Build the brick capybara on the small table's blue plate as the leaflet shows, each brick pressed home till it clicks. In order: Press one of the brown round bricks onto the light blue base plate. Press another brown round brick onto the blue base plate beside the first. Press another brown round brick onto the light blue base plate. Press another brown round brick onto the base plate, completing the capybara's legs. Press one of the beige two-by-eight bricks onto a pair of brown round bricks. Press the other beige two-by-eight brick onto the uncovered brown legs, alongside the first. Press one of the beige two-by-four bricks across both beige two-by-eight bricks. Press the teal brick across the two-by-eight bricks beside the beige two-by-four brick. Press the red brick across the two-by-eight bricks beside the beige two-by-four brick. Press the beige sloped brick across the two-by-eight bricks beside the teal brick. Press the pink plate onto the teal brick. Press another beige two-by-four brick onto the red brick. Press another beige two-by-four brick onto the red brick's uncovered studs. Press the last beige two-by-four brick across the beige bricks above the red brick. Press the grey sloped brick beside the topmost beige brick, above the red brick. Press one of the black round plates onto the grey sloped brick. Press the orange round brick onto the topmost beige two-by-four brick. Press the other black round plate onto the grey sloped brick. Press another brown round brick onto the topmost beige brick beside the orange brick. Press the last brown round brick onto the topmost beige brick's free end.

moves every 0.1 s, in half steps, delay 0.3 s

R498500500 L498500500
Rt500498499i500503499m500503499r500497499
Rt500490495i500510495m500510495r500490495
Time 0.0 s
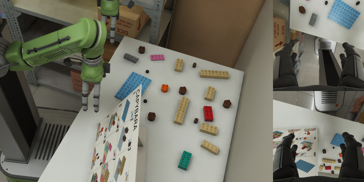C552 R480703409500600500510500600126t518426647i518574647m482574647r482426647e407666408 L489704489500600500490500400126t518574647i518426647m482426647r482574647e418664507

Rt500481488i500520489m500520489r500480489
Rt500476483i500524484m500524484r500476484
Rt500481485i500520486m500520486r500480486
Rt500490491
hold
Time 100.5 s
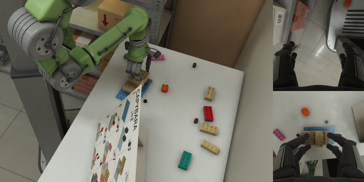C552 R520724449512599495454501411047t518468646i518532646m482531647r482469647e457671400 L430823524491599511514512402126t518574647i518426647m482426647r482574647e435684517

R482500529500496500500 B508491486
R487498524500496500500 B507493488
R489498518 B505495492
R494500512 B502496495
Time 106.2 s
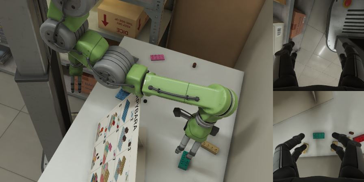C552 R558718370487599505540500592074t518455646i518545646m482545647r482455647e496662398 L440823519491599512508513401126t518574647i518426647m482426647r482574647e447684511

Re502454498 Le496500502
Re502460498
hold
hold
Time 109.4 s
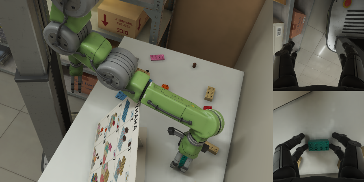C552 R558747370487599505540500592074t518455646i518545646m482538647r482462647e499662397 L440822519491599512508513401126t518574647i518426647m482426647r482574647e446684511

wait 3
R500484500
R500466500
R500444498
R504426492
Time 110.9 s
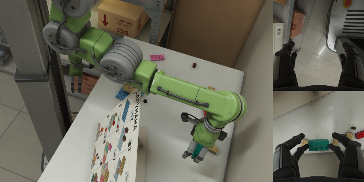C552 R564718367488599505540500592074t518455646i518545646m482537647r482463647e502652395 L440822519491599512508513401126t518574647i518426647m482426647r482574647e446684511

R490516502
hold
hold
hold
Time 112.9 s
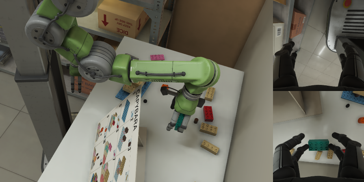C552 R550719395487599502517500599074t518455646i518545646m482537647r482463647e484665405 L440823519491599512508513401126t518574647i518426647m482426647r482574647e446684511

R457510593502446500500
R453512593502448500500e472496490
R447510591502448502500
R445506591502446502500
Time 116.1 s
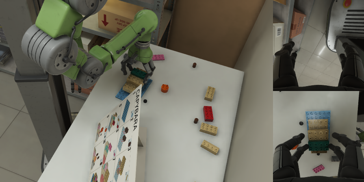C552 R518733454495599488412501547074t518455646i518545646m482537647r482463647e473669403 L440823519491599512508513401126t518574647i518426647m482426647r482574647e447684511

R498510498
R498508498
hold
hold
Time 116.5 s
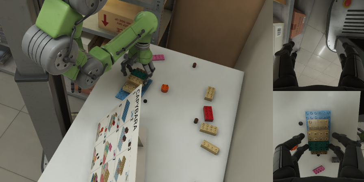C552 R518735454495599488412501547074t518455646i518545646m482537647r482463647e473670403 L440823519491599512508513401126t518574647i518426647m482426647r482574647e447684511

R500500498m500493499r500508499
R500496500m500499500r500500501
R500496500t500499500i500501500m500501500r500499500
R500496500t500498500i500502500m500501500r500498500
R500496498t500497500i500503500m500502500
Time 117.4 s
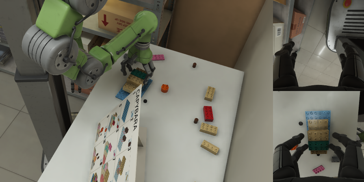C552 R518734454495599488412501547077t518453646i518546647m482539647r482460647e473670403 L440823519491599512508513401126t518574647i518426647m482426647r482574647e447684511

R502486500
Rm500502500
hold
hold
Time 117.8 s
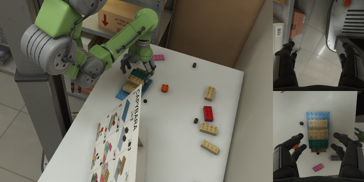C552 R518731454494599488411500547081t518452646i518549647m482546647r482454647e473669403 L440823519491599512508513401126t518574647i518426647m482426647r482574647e447684511

Rm500486500r500515500
Rm500487501r500513501
Rm500488501r500512501
Rm500489501r500511501
Rm500489500r500511500
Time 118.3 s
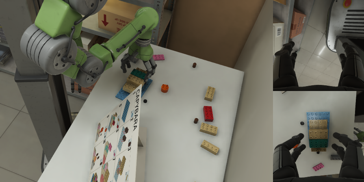C552 R518730454494599488412500547079t518453646i518548647m482546647r482454647e473668403 L440823519491599512508513401126t518574647i518426647m482426647r482574647e447684511

Rm500489500r500512500
Rm500488499r500512499
Rm500489499r500510499
hold
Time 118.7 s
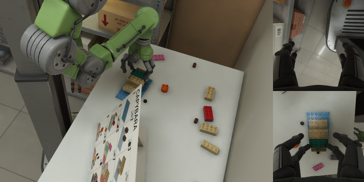C552 R518730454494599488412500547079t518452646i518548647m482530648r482470648e473668403 L440823519491599512508513401126t518574647i518426647m482426647r482574647e447684511

hold
hold
R500506498r500501500
R500514498500502502500
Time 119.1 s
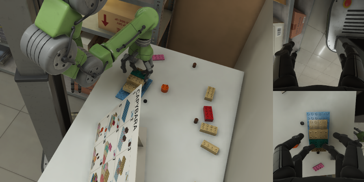C552 R518730454494599488412500547079t518452646i518548647m482518647r482482647e473668403 L440823519491599512508513401126t518574647i518426647m482426647r482574647e447684511

R500518498
R498518496
R496522492
R494528490m500500501r500499501
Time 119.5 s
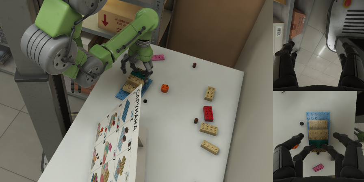C552 R518731454494599488412500547079t518452646i518548647m482516647r482483647e473669403 L440823519491599512508513401126t518574647i518426647m482426647r482574647e447684511

Rr500497502
R496522490496500502500m500502503r500496503
Rr500497503
hold
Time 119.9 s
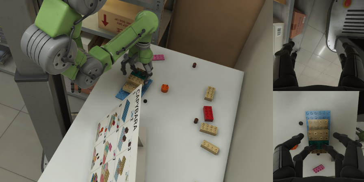C552 R518734454494599489412500547079t518452646i518548647m482515645r482486645e472670402 L440822519491599512508513401126t518574647i518426647m482426647r482574647e447684511

R496518492m500501502r500498502
R498506496m500500501r500499500
R500492500t500499500i500501500m500501500
R502476500t500498500i500502500m500502499r500499499
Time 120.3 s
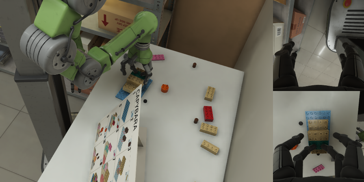C552 R518734454495599490412500547079t518453646i518548647m482515645r482486645e472670402 L440823519492599512508513401126t518574647i518426647m482426647r482574647e447684511

R506460502t500496500i500505500m500508500r500492500
R522452510498508500500t500494500i500507500m500518501r500482501
R542450520498516502500t500496500i500504500m500523501r500477501
R568464531498524502500t500500501i500501500m500524501r500477501e553478557
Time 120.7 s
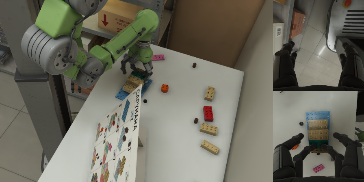C552 R518731454493599488412500547080t518452646i518548647m482515646r482485645e473669403 L440823519491599512508513401126t518574647i518426647m482426647r482574647e447684511

R586484539496528502500t500503500i500498500
R593498543496528502500t500504500i500496500m500509500r500491500
R596502541498528502500t500505500i500495500
R596504537500530500500t500505500i500495500
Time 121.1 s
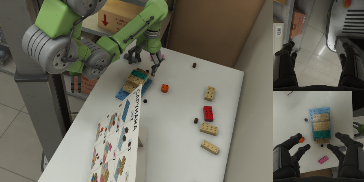C552 R527722458491599488418500557090t518447647i518554647m482536647r482464646e480665411 L440823519491599512508513401126t518574647i518426647m482426647r482574647e447684511

R596506529500530500500i500495500
R596508511498530500500i500496500
R596510491498530500500
R590510465500528500500
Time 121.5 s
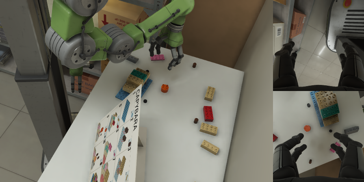C552 R548722468486598488432500574080t518453647i518549647m482545647r482455647e498663425 L440823519491599512508512401126t518574647i518426647m482426647r482574647e447684511

R579512443500528500500
R563512423500530500500
R549510411500530500500
R541510406500528502500
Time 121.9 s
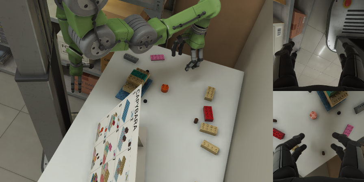C552 R569724466482598489450500587075t518455647i518546647m482545647r482455646e515659431 L440823519491599512508512401126t518574647i518426647m482426647r482574647e447684511

R537510404498528502500
R531512402498530502500
R525514404498530502500
R517518410498526502500
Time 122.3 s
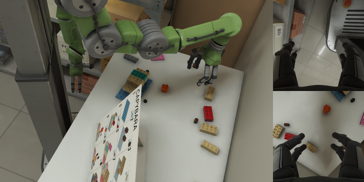C552 R581726448478597494471499596075t518455647i518545647m482545647r482455646e523659425 L440823519491599512508513401126t518574647i518426647m482426647r482574647e447684511

R511522420500524502500
R503528448500518500500
R500526476498512500500
R500516492
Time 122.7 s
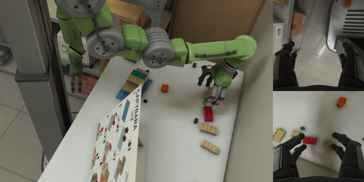C552 R586729430475597498490500600075t518455647i518545647m482545647r482455646e527659416 L441823519491599512508513401126t518574647i518426647m482426647r482574647e447684511

hold
hold
hold
hold
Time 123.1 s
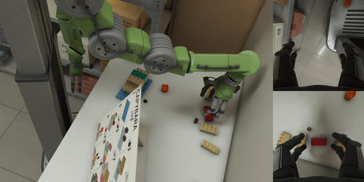C552 R588735420474596501503500600075t518455647i518545647m482545647r482455646e529661412 L440822519491599512508513401126t518574647i518426647m482426647r482574647e447684511

hold
R496498500
hold
hold
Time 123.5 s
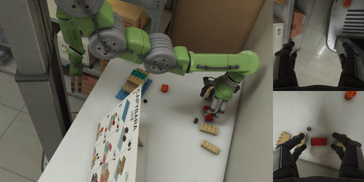C552 R588735421474596500503500600075t518455647i518545647m482545647r482455646e529661412 L440823519491599512508513401126t518574647i518426647m482426647r482574647e447684511

hold
R498512500
R498526500
R498534498
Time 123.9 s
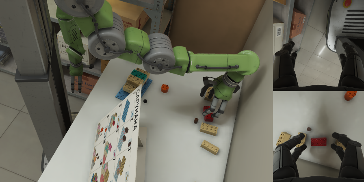C552 R587735421474597500503500600075t518455647i518545647m482545647r482455646e528661412 L441823519491599512508513401126t518574647i518426647m482426647r482574647e447684511

R498540498
R498536500
R498526500502500498500
R498514500
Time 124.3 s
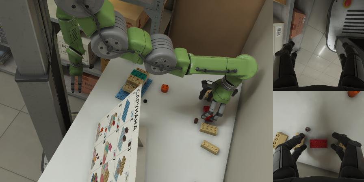C552 R587741420473596500503500600075t518455647i518545647m482545647r482455646e529662412 L441823519491599512508513401126t518574647i518426647m482426647r482574647e447684511

hold
hold
hold
Rm500486500r500513500
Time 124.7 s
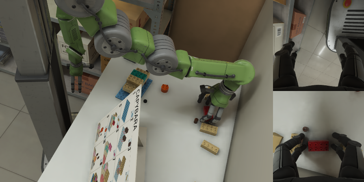C552 R587746421474597501502500600074t518455647i518545647m482545647r482455646e531662412 L441822519491599512508513401126t518574647i518426647m482426647r482574647e447684511

Rm500490502r500510502
Rm500484498r500516498
Rm500484498r500516498
hold
hold
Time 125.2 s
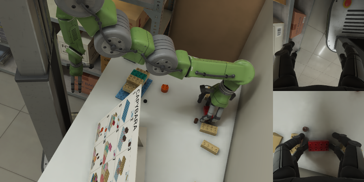C552 R588746421474597501503499600075t518455647i518545647m482538648r482461648e530662412 L441823519491599512508513401126t518574647i518426647m482426647r482574647e447684511

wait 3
R498480500
R498460500500498500500
R498450500500482500500
R498448502500462500500e496480510
R496450506498450500500e494476514 Le498500500
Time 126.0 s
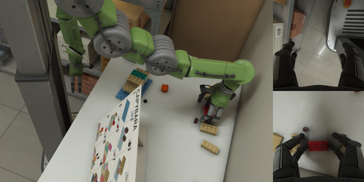C552 R587745421474597501503499600075t518455647i518545647m482537647r482462647e530662412 L441823519491599512508513401126t518574647i518426647m482426647r482574647e447684511

R494456510498444500500
R492462518500440502500
R490466524500440502500
R484480532500440500500
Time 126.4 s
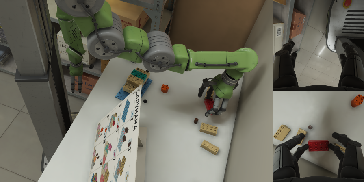C552 R587734421475597495478500598074t518455647i518545647m482537647r482462647e528659414 L441822519491599512508513401126t518574647i518426647m482426647r482574647e447684511

R480492538500442500500
R474498536500442500500
R468500530500442502500
R462500524500442502500
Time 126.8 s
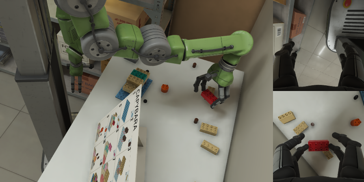C552 R586727425479597485442500582074t518455647i518545647m482537647r482462647e523657418 L441823519491599512508513401126t518574647i518426647m482426647r482574647e447684511

R460500522500440500500
R458500517500440500500
R456500515500442500500
R456500513500442500500
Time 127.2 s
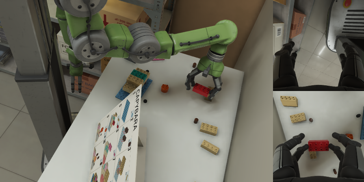C552 R579727433488597477410499543074t518455647i518545647m482537647r482462647e514659421 L441823519491599512508512401126t518574647i518426647m482426647r482574647e447684511

R456500513500442500500
R456500511500442500500
R456500509500442502500
R456500509500442502500e444494475
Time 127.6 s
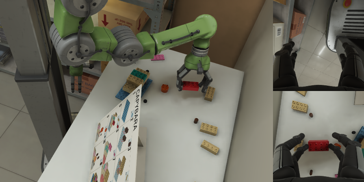C552 R570727437500597474400500499074t518455647i518545647m482537647r482462647e501662419 L440823519491599512508512401126t518574647i518426647m482426647r482574647e447684511

R456498509500442500500
R454498507500442500500
R456500507500442500500
R456500507502442502500
